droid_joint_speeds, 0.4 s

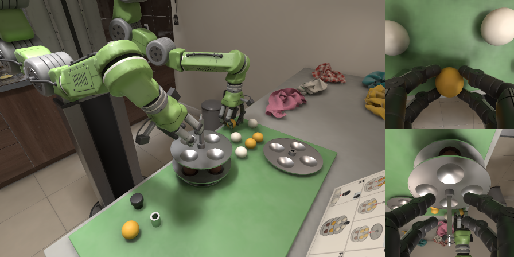R joints -8 -6 73 41 80 -127 -122, 523 3 193, -3 56 -83, -100 -7 -1, 36, tips 19 -26 146, 18 26 146, -18 25 146, -18 -25 146. L joints 21 -23 76 39 37 -112 99, 453 340 42, 0 0 -100, -11 -99 0, 22, tips 18 19 146, 18 -19 146, -18 -20 146, -18 18 146. Torso joints 822. Base. Camera 852 -306 503, -59 60 -55, 73 68 -3

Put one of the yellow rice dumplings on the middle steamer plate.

[0.19, 0.00, -0.02, 0.04, -0.38, -0.33, -0.09, 0.71, 0.000, 0.000, 0.000, 0.000, 0.000, 0.000, 0.000, 0.000, 0.000, 0.000, 0.000, 0.000, -0.03, -0.11, 0.41, -0.01, 0.24, -0.43, 0.27, 0.85, 0.000, 0.000, 0.000, 0.000, 0.000, 0.000, 0.000, 0.000, 0.000, 0.000, 0.000, 0.000, -0.008, 0.000, 0.000, 0.000]
